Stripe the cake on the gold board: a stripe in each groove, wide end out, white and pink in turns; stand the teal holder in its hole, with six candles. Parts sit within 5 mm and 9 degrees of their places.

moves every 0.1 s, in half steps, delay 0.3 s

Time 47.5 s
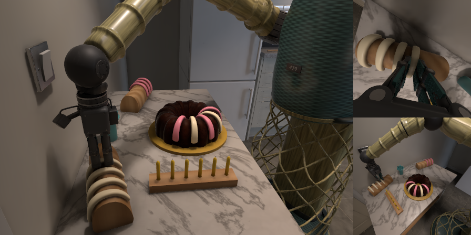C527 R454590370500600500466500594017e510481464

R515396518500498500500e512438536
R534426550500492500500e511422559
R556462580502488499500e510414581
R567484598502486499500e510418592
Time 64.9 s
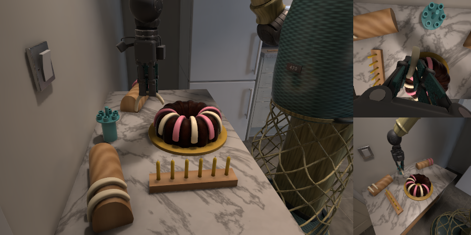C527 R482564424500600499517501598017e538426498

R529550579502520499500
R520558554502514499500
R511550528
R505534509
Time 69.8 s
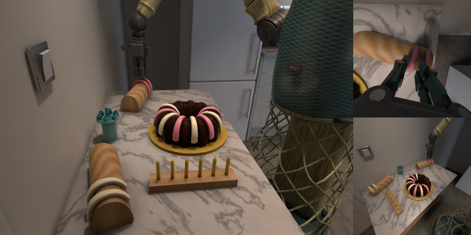C527 R457586529500600500516500599026e527436566

R501508497501500502488
hold
R502500499500500500500
hold
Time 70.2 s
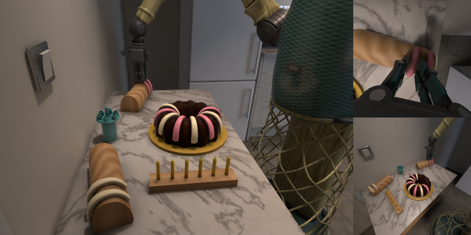C527 R457591529500600500515500599025e524439564

R500498500
R502486499e507496508
R502468499e517488513
R502440499e533474516
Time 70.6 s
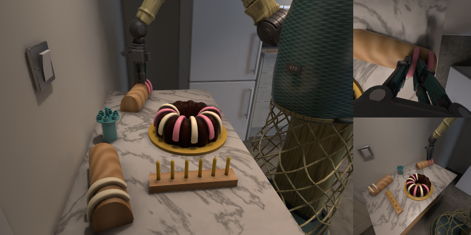C527 R457592529500600500515500599017e524439564

R503416497500498500500e547466520
R516410478502480499500e550466523
R528420457502458499500
R537446441502442499500
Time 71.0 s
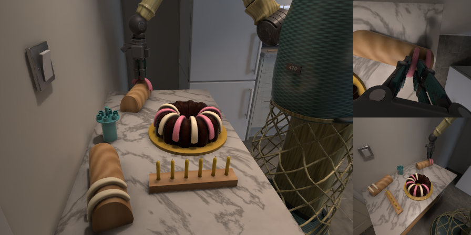C527 R457582529500600500515500599017e531434568

R544472430501432497500
R547486425499428498500e498510518
R545492426499426498500e492516520
R545494426500426500500e485518511
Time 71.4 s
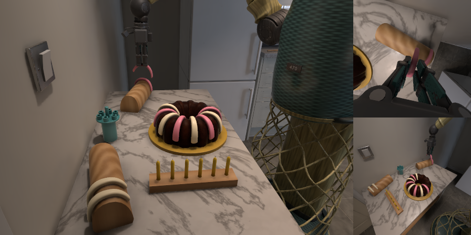C527 R464567518500600501480499598017e537430571

R547498425500428500500e481518506
R546498423499428498500e477518501
R547500425499428498500e475520494
R547502427499428498500e471520489
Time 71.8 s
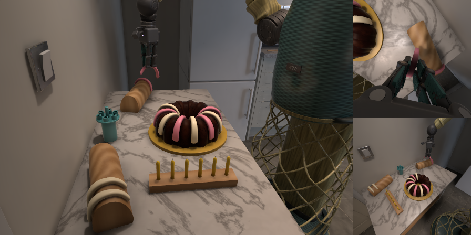C527 R473566502499600501431499572017e535433573

R549504425499426498500e470520485
R546508423500426500500e467522477
R546512423500428500500e463522470
R547518425499428498500
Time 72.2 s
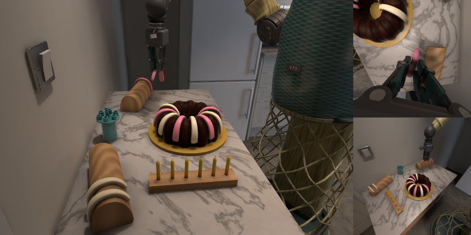C527 R484566486500600501403500524017e529436570

R545526428499430498500
R540540436499438498500
R533550447497448499500e459532455
R519546468497470499500e468528468
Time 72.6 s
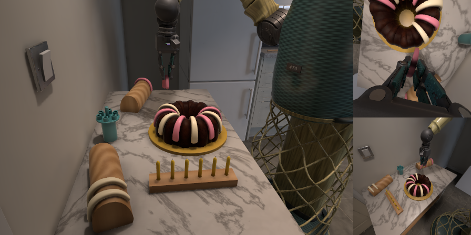C527 R494569469500600501405500469017e520440560

R507534489498490501500e483516480
R502516499500498500500
R503506501500500500500
hold
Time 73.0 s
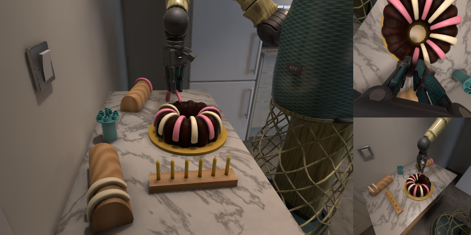C527 R499578460500600500420500441017e514445552

hold
R502512499
R503524497
R504528494
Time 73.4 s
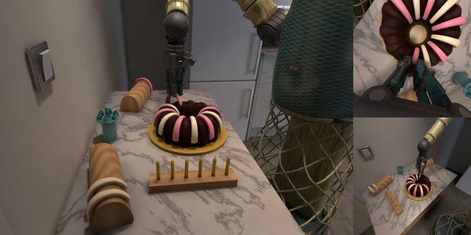C527 R500580460500600500420500440017e514446552

R505524496500498500500
R505518496
R503512497
R502508499
